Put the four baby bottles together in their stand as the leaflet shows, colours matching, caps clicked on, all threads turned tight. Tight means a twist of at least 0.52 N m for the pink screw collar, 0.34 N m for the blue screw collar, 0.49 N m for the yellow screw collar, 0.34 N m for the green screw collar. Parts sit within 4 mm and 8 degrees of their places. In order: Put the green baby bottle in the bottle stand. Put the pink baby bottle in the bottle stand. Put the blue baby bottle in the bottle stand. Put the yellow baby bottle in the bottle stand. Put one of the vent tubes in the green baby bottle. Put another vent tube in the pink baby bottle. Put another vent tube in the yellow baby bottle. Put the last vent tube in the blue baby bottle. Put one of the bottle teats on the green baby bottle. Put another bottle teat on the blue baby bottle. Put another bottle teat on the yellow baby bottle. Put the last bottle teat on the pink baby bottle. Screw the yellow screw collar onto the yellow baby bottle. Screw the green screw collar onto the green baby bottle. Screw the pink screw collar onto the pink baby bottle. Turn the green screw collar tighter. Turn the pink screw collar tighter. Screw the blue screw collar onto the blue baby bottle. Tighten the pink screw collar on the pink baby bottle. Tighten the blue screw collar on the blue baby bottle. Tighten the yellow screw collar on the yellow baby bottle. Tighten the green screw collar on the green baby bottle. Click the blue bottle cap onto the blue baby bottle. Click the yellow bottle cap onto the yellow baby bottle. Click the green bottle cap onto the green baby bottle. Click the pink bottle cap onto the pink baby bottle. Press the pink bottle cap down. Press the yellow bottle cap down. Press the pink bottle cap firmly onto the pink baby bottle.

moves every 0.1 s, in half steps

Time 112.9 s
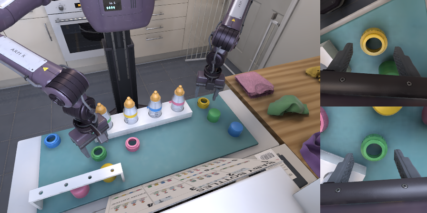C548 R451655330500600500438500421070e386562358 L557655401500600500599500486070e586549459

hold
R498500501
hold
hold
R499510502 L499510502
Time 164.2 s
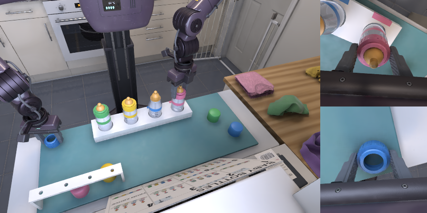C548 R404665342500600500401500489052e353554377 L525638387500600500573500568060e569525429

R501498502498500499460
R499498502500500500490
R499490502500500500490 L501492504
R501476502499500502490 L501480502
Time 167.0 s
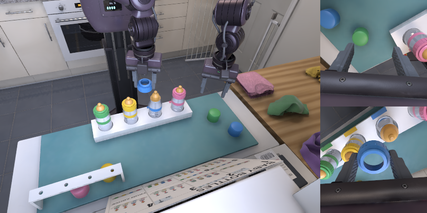C548 R494618375500600500600500499053e424517364 L555624374499600500402499521066e578530440

R560508524500452500500 L520506495499448498500e499504496
R533514514500476500500 L516508496501456498500
R515516506501492498500 L509506496500468500500
R505512504501498498500 L502504499500480500500
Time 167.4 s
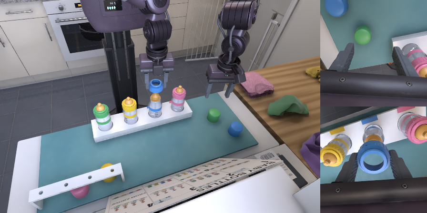C548 R501621377500600500599500516053e434518367 L559626373500600500400500491066e578532440

R501508502 L500502500498490499500
hold
L499498504500500500500
hold
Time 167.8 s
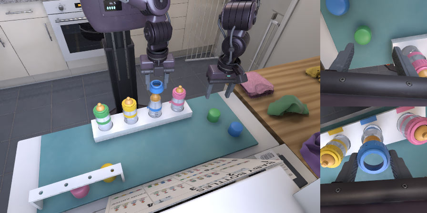C548 R502622378500600500599500516053e435519367 L559626373500600500401500488066e579532441

hold
L496498499
hold
R494500500
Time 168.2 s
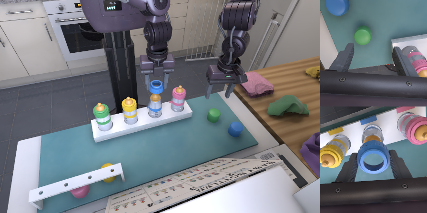C548 R502622377500600500599500516053e435519367 L559626373500600500401500488066e579532440

R491500502
hold
hold
hold
R498508501
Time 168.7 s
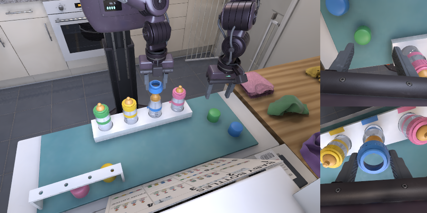C548 R501622377500600500599500516053e435519367 L559626373500600500401500488066e579532440

R498520501
R498536501
R498546499
R498546501
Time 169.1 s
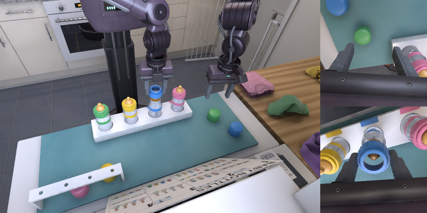C548 R501630377500600500599500516053e437523366 L559626373500600500401500488066e579532440

R498542501
R498530501 L497498503
R498516501
R498504501
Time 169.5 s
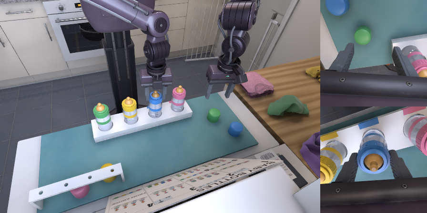C548 R501636377500600500599500516053e439527365 L559626373500600500401500488066e579532441

hold
R498504501
hold
R498504501500502500500
R498508501500514500500
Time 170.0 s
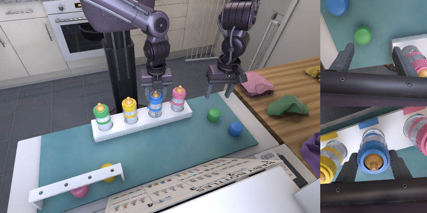C548 R501636377500600500599500516053e439527365 L559626373500600500401500488066e579532440

R498510501500534500500
R496510501501566498500
R496510501501596498500
R498510501500608500500
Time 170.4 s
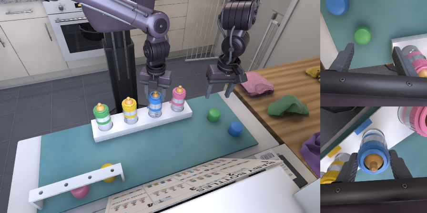C548 R501636377500600500595500469053e437531363 L559626373500600500401500488066e579532440

R498510501500610500500
R498510501501608498500
R498510501501608498500
R498508501500610500500e494528492
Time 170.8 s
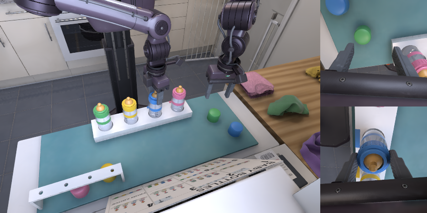C548 R501636377500600500543500410053e436538360 L559626373500600500401500488066e579532440

R498508501500610500500e501510498
R498508501498610499500e499508498
R498508501499610498500e502504501
R496508501501610498500e502506501
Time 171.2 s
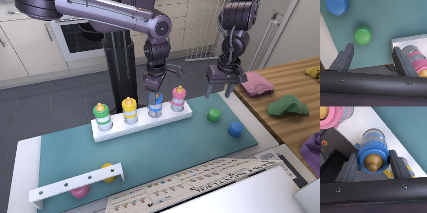C548 R501637378500600500462500408053e435539360 L559626373500600500401500488066e579532440

R498508499501610498500e504506501
R498508501500610500500e504502501
R498508501498610499500e504504501
R498508501498610499500e499506498
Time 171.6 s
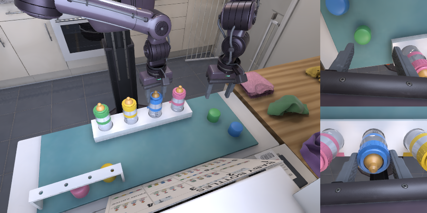C548 R501637378500600500406500465053e436539360 L559626373500600500401500488066e579532440

R496508499500610500500e499508498
R496508499501610498500e502504501
R496506501498610499500e502504501
R498506501500608500500e506506502
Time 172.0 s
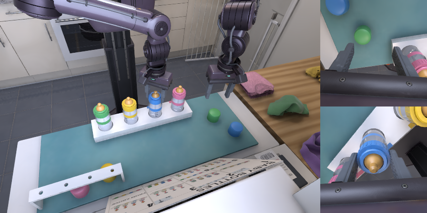C548 R501637378500600500411500546053e435539360 L559626373500600500401500488066e579532440

R496506499500608500500e501510498
R496506501500610500500e504504501
R496506501500610500500e502504501
R496506501500610500500e504506501
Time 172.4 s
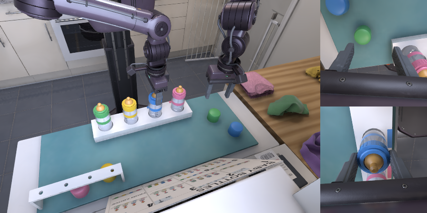C548 R501637378500600500473500596053e435539360 L559626373500600500401500488066e579532440

R496506501500610500500e501510498
R496506501500610500500e506506502
R496506501500608500500e504504501
R496506501500596500500
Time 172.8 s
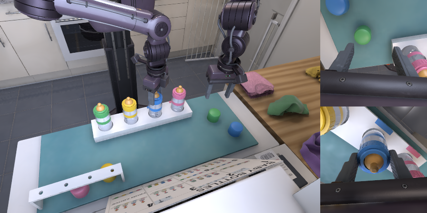C548 R501637377500600500552500586053e435540360 L559626373500600500401500488066e579532440

R496504501500580500500
R496504501500548500500
hold
hold
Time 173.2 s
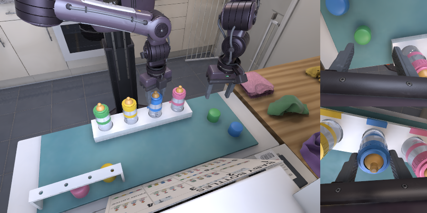C548 R501637377500600500580500561053e434543359 L559626373500600500401500488066e579532440

R498504501500502500514
hold
R496504501500500500500
hold
hold
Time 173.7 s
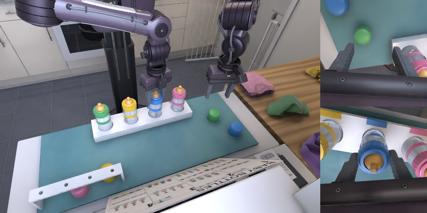C548 R501637377500600500580500560053e434543359 L559626373500600500401500488066e579532440

hold
hold
hold
R497498503500498500500
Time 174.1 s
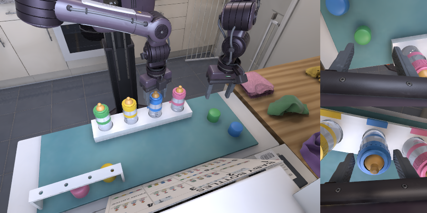C548 R501638377500600500580500560067e434543359 L559626373500600500401500488066e579532440

R497496503500484500500
R498494501500466500500e503484503
R498494501500436500500
R498496501500410500500
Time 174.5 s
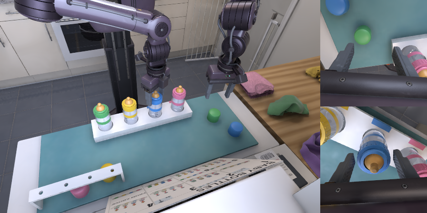C548 R501637377500600500552500585067e435540360 L559626373500600500401500488066e579532441

R498498501500400500500e510472509
R498498501500398500500
R498498501500398500500e511470512
R498500501501396498500
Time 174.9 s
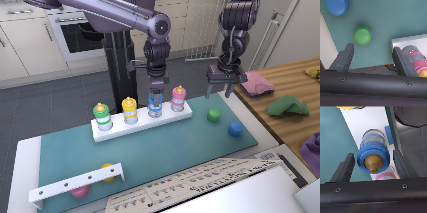C548 R501637377500600500477500597067e437534362 L559626373500600500401500488066e579532441

R498500501501396498500
R498498501500398500500e514468517
R498498501500398500500
R498498501500398500500
